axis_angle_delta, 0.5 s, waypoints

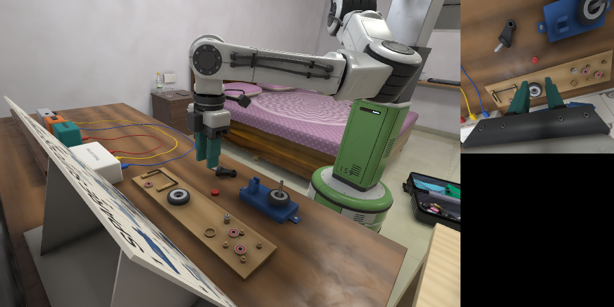R 841 40 114, 0 0 -100, -8 100 0, 33. Camera 1093 461 370, -54 -72 -44, -82 57 7

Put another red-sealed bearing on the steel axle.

position: 9.8 -9.5 -2.7; rotation: -0.09 -0.04 1.00 3.9
